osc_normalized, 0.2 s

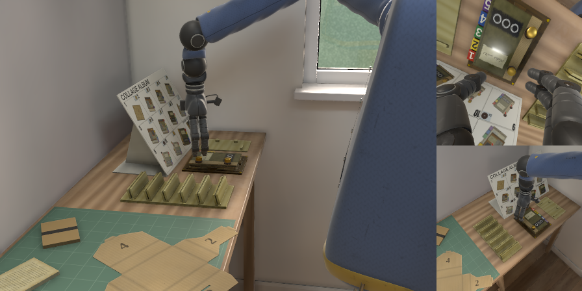R 809 -405 82, 0 -1 -100, -69 73 -1, 82, tips 0 -58 177, 15 46 178, -15 46 178. Base. Camera -86 861 654, 51 -79 -35, -85 -53 -2

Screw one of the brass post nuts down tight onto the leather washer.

[0.003, 0.006, 0.003, -0.010, 0.010, 0.592, 0.16, 0.000, 0.033, 0.000, 0.000, -0.045, 0.000, 0.000, -0.045, 0.000, 0.000, 0.000, 0.000]
